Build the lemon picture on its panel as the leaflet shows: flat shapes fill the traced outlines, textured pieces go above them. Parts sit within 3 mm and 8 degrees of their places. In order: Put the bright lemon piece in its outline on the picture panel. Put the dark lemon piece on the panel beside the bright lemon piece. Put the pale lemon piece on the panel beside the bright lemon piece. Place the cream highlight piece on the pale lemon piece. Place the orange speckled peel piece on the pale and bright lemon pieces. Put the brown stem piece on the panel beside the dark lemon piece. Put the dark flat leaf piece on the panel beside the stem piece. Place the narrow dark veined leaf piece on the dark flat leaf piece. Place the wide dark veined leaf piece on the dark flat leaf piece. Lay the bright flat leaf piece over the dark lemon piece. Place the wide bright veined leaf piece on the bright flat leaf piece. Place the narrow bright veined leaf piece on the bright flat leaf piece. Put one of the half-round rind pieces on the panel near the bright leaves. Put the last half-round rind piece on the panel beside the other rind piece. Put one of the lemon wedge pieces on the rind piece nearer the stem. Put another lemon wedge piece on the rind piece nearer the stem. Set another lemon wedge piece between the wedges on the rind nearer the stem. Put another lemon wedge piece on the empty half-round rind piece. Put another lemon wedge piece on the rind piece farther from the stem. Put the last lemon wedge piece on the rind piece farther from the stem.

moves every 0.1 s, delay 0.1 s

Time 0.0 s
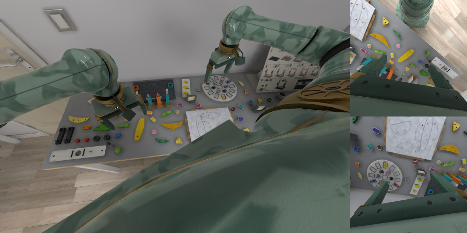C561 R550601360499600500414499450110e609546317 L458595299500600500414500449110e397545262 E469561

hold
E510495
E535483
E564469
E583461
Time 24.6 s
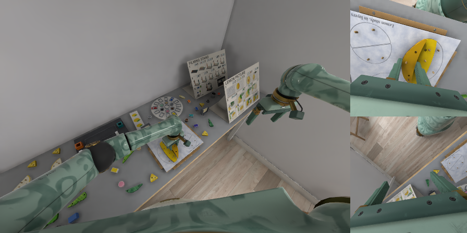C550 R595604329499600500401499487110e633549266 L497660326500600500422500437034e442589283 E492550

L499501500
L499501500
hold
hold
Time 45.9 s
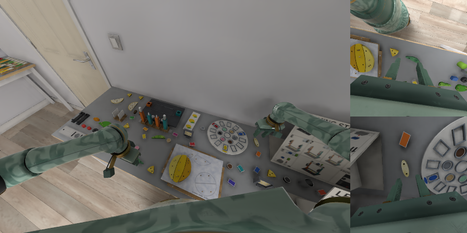C550 R625653340500600500400500510037e624571273 L444634295500600501407500538043e380573257 E492550

L438487492
L438486493
L438486493
L439487493
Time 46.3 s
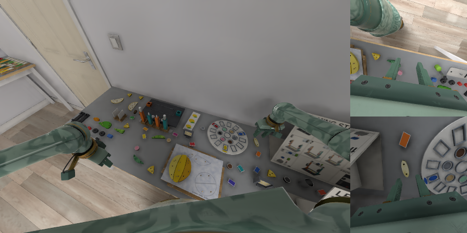C550 R625653340500600500400500510037e624571273 L421629292500600500408500538043e369563244 E492550

L444488494
L452489495
L465492496
L477495497
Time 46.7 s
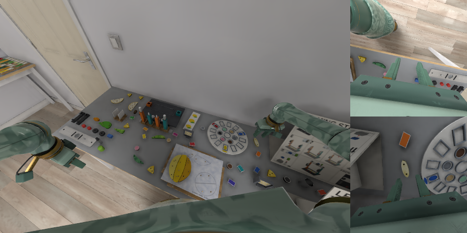C550 R625653340500600500400500510037e624571273 L396623290500600500408500538043e363549227 E492550

L489497498
hold
L500500500
hold
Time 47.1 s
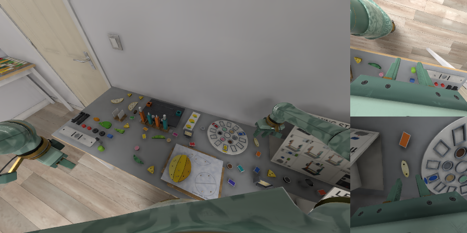C550 R625653340500600500400500510037e624571273 L392622289500600500407500538043e363548226 E492550

hold
hold
L501500500
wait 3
R502507496
R503514492
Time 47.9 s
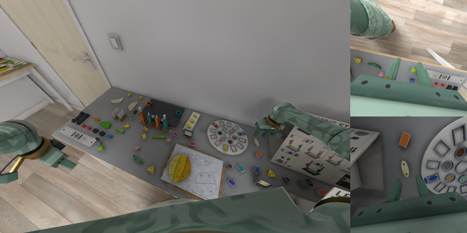C550 R626654339500600500400500510037e624571272 L392622289500600500407500538043e363548226 E492550

R503520490
R503522492
R502520495
R501516498
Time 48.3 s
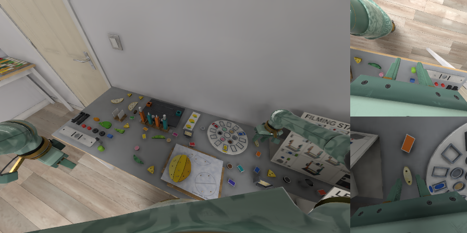C550 R627662336500600500401500510037e623574272 L392622289500600500407500538043e363548226 E492550

R500510499
R500505499
R500502499
hold
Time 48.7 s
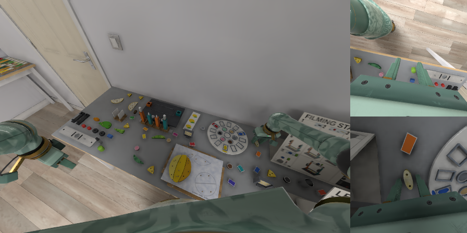C550 R627666336500600500401500510037e621577272 L392622289500600500407500538043e363548226 E492550

R500500500
hold
hold
R500499500500500500471
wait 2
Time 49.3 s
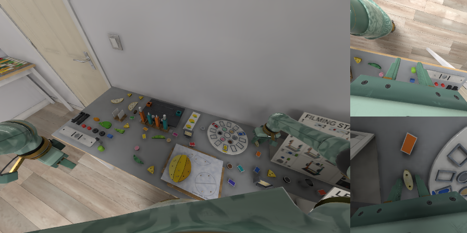C550 R627666336500600500401500510020e621577272 L392622289500600500407500538043e363548226 E492550

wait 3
R500499500
R500494500
R499488499
R496482498
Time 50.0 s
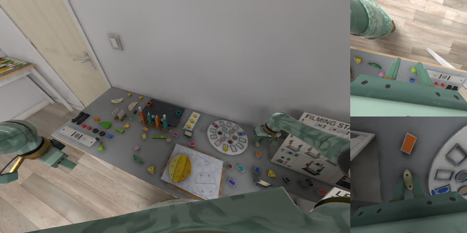C550 R627665336500600500400500510020e621576272 L392622289500600500407500538043e363548226 E492550

R491475497
R479466494500498501500
R467460490500497501500
R455467487499496501500
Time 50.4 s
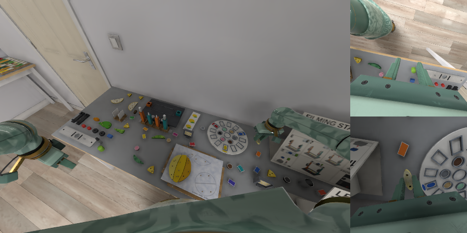C550 R620653334500600501400500508020e626569269 L392622289500600500407500538043e363548226 E492550

R446480484499496501500
R441490483499495501500
R440495483500495501500
R440498483500495500500
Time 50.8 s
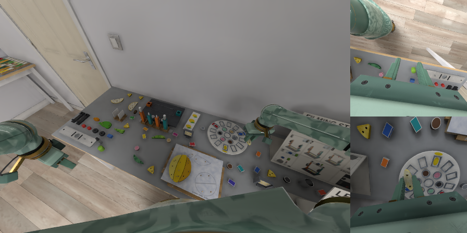C550 R595644326500600500400500501020e629565267 L392622289500600500407500538043e363548226 E492550

R439500483500495500500
R439500484500495501500
R440500483499495501500
R441499483500495500500
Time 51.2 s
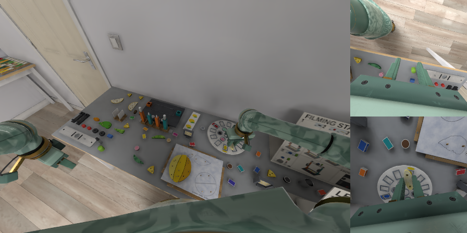C550 R569645319500600500400500494020e622574272 L392622289500600500407500538043e363548226 E492550

R441499483500495500500
R440499483500495501500
R440500483500495501500
R441500483500495500500
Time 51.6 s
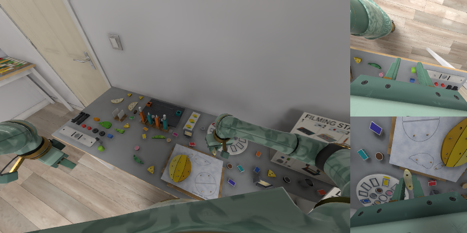C550 R544644312500600500401500486020e609585280 L392622289500600500407500538043e363548226 E492550

R441499483500495500500
R441499483500495500500
R441500483500495501500
R441499483500495501500
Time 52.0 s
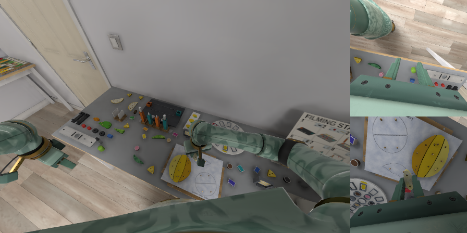C550 R519645305500600500402500479020e589593289 L392622289500600500407500538043e363548226 E492550

R442499483500495501500
R447499484500495500500e449510506
R454499486500496500500e455507502
R466499490500497501500e467504500
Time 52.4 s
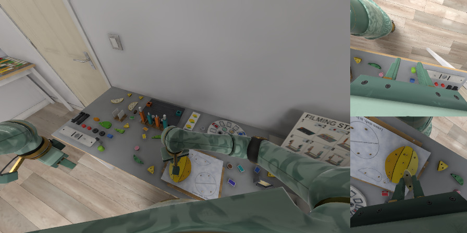C550 R496644298501600500404500472020e567597292 L392622289500600500407500538043e363548226 E492550

R479499494
R491500497
R497500498
R500500499
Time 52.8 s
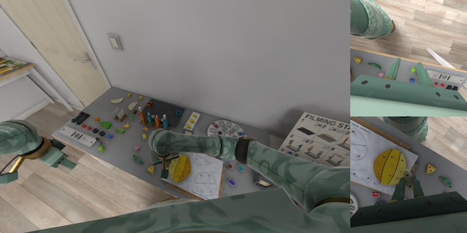C550 R490644297500600500404500471020e562597292 L392622289500600500407500538043e363548226 E492550

hold
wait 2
B500501497
B501505490
B501510479
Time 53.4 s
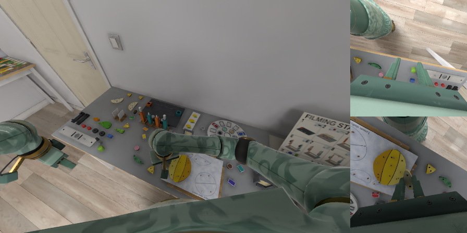C550 R490644297499600500404499471020e562597292 L392622289500600500407500538043e362548227 E492550

B502516466
B503521455
B505525446
B505529437
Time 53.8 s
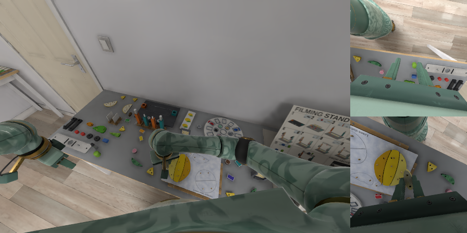C550 R490644297499600500404499471020e562597291 L392622289500600500407500538043e362548229 E492550

B506533431
B507536425
B507537422
B507537420
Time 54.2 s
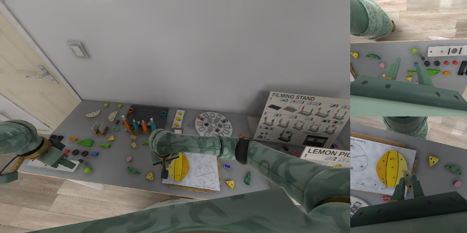C550 R490644297499600500404499471020e562597292 L392622289500600500407500538043e363548226 E492550

B507537420
B507536423
B506534427
B506532432
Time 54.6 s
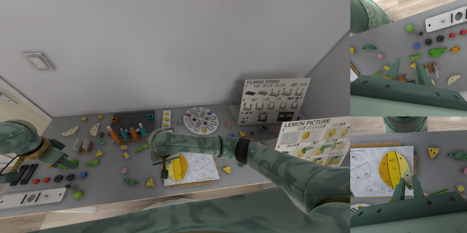C550 R490644297499600500404499471020e562597290 L392622289500600500407500538043e362548230 E492550

B505529440
B504524450
B503519459
B502514470
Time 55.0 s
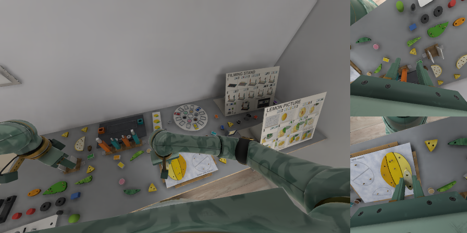C550 R490644297500600500404500471020e563597291 L392622289500600500407500538043e363548228 E492550

B501509482
hold
hold
hold
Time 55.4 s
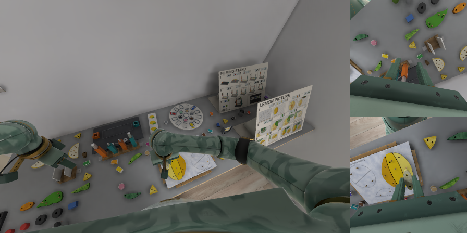C550 R490644297500600500404500471020e562597292 L392622289500600500407500538043e363548226 E492550

hold
hold
R501511500
R502522500500501500500
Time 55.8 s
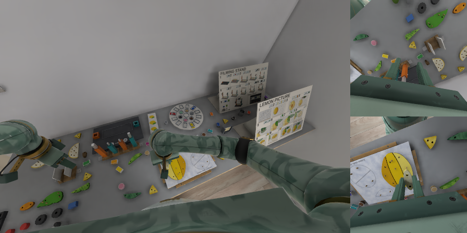C550 R490644297500600500404499471020e562597292 L392622289500600500407500538043e363548226 E492550

R503523501501502500500
R503518502501502500500
R503512502
R502509501500501500500
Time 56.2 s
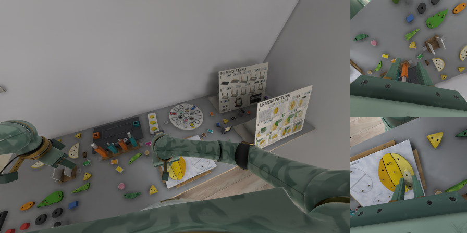C550 R491654297500600500404500474020e563600288 L392622289500600500407500538043e363548226 E492550

R500505500
R500502499
R500501499
R500500500
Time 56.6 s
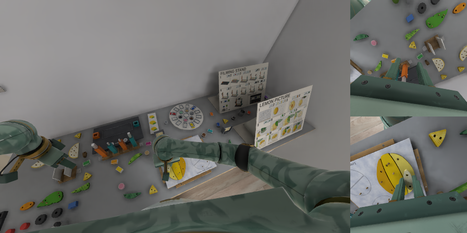C550 R491656297500600500403500474020e563601287 L392622289500600500407500538043e363548226 E492550

hold
hold
hold
R500502499
R499504499
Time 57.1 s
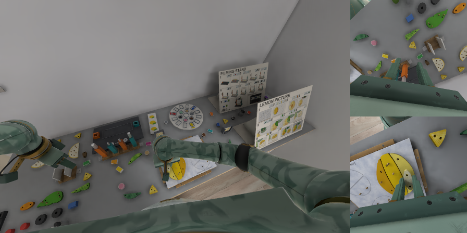C550 R491656297500600500403500474020e563601287 L392622289500600500407500538043e363548226 E492550

R499504499
R499504500
R500503500
R500503501
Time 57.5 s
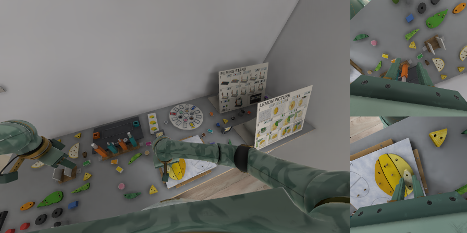C550 R491658297500600500403500474020e562601287 L392622289500600500407500538043e363548226 E492550

R500503501
R500503501
R500504500500499500500
R500505499
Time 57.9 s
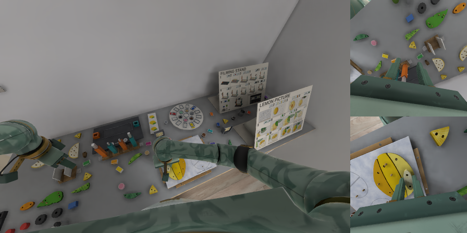C550 R491660298500600500404500474020e562602286 L392622289500600500407500538043e363548226 E492550

R500504499
hold
hold
R500500500500500500510 L491503495500504500500
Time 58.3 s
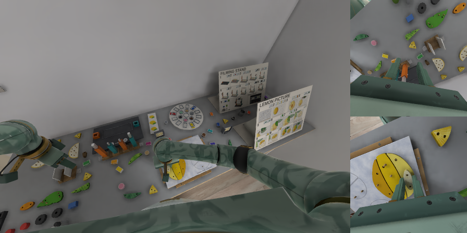C550 R491661298500600500404500473020e562602286 L392622289500600500407500538043e363548226 E492550

R500500500500500500508 L480508489500508500500
R500499500 L465515481500513499500
R500498499 L455519476500517499500
R500493500 L449520473500520500500
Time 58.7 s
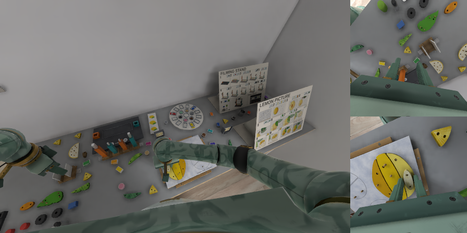C550 R491660298500600500404500473028e562602286 L381627283501600500414501551043e363545221 E492550

R501488500 L449520473501520500500
R506483501 L449521473501520500500
R513478502 L449521472500520500500
R526471505 L450522473500520501500
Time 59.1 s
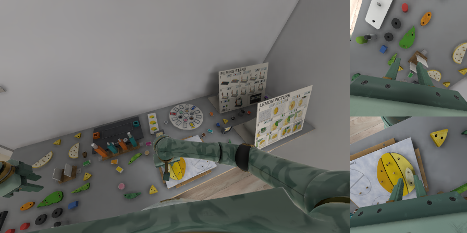C550 R492655298500600500404500473028e563601287 L359636272501600500432501574043e363539215 E492550

R539466508 L451523474501520501500
R550470510 L458525477501517501500
R555477510 L465525481500514500500
R557482511e553482494 L476520487500510500500
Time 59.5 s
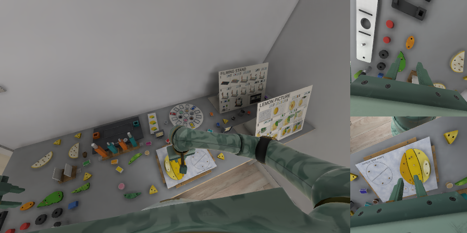C550 R512641302500600501404500473028e584593291 L338647261501600500456500590043e363542216 E492550

R558484511e552481488 L486515493500506501500
R559486510e552478484 L495510497500503501500
R559486511e550474482 L500507499
R559487511499501500500e547472479 L501505500
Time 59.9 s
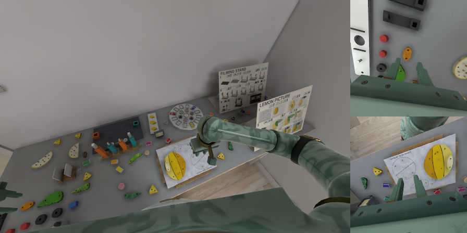C550 R537635306500600501404500473028e606584285 L334652259500600500461500592043e363546218 E492550

R559486511e544469477 L501504500
R559486511
R558486511
R558487510 L500499500
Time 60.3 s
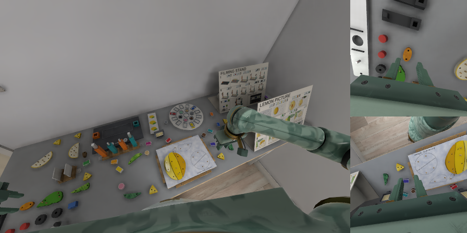C550 R562628311499600500404499474028e624569274 L334653259500600500461500592043e363547218 E492550

R557487511500500499500
R552487510
R545489508
R533492505
